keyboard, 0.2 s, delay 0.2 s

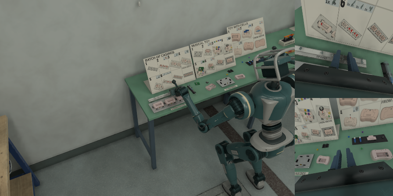R 888 1269 1762, -44 56 70, 85 1 53, 16. L 126 1385 1556, -33 58 74, 91 0 41, 22. Base. Camera 2242, -4 68 73, 100 6 0

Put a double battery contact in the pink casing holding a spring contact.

L> x22
